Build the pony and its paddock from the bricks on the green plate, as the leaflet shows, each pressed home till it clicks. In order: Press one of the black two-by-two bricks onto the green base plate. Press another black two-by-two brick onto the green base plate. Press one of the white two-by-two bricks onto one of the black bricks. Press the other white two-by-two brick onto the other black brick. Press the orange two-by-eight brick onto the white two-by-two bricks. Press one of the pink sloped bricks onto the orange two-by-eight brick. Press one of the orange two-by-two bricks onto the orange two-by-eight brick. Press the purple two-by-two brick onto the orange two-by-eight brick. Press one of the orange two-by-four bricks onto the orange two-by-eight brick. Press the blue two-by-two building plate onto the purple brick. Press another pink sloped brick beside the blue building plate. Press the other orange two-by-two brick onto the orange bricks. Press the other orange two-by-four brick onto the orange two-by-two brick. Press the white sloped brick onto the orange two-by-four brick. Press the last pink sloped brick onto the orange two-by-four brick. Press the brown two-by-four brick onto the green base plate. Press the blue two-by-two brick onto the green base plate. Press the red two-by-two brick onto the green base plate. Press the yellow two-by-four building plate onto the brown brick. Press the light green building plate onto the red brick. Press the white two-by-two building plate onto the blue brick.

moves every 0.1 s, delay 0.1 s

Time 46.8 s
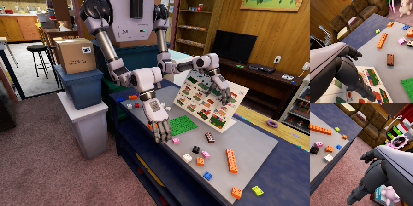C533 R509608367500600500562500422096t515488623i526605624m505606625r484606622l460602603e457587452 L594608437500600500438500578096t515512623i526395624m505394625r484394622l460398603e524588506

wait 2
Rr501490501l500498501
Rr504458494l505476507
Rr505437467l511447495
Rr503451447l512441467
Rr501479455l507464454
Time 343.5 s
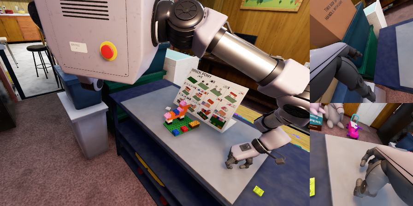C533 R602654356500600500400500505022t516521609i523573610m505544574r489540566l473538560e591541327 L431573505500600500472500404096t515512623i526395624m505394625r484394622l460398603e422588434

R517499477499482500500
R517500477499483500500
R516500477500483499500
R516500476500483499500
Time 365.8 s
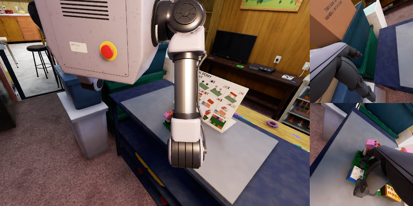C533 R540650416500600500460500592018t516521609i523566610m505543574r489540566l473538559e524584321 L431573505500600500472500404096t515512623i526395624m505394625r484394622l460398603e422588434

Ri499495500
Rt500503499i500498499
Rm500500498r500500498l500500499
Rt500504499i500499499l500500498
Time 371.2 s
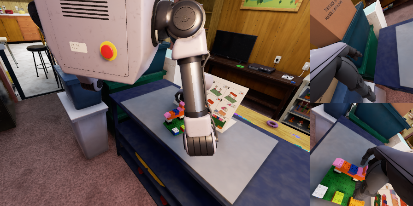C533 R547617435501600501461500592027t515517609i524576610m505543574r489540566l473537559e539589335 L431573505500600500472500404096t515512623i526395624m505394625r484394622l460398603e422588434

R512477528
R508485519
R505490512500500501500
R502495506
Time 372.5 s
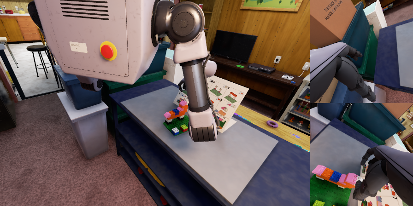C533 R551608447500600500461499592027t515517609i524576610m505543574r489540566l473537559e548591353 L431573505500600500472500404096t515512623i526395624m505394625r484394622l460398603e422588434

done
